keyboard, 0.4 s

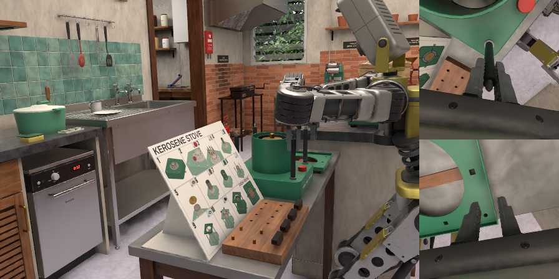R 468 340 1635, 0 100 0, 45 0 89, 26. L 265 272 1159, 0 100 0, 100 0 -8, 15. Base. Camera 1207, -1 20 98, 100 4 0

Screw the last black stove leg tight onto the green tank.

L> q23 z15
